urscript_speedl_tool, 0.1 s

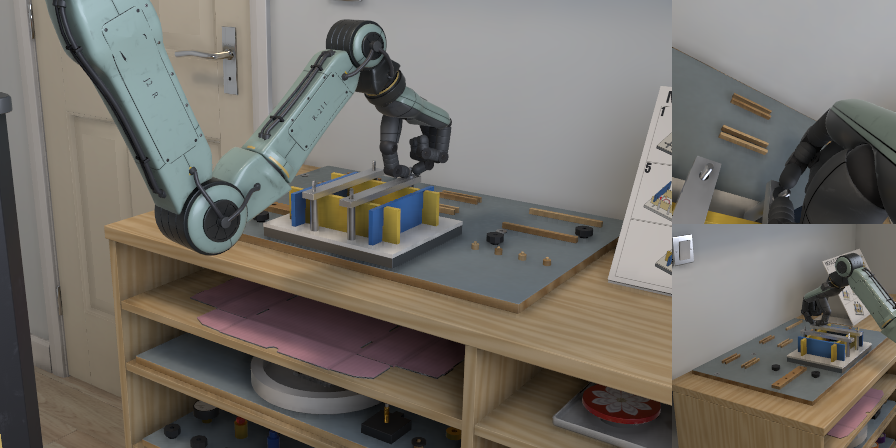R 125 393 1471, 3 100 2, 82 -4 58, 3, tips 22 39 129, 25 69 132, 8 53 81, -13 49 72. Base. Camera 495, 0 31 95, 100 0 0

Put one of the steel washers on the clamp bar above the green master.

speedl(in_tool([0.000, 0.000, 0.000, 0.00, 0.00, 0.00]), a=5)
rq_move(246)
set_thumb([0.000, 0.000, 0.000])
set_index([0.000, 0.000, 0.000])
set_middle([0.000, 0.000, 0.000])
set_ring([0.000, 0.000, 0.000])
set_base([0.000, 0.000, 0.00])
